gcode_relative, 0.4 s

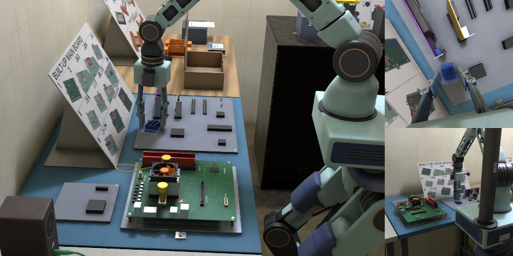R 564 -101 29, 1 0 -100, -99 13 -1, 52. Base. Camera 344 1208 727, 7 -88 -48, -100 -9 3

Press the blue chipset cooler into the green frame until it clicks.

G91 G1 X0.3 Y-0.2 Z-2.2 A0.0 B0.0 C0.0 S11.5
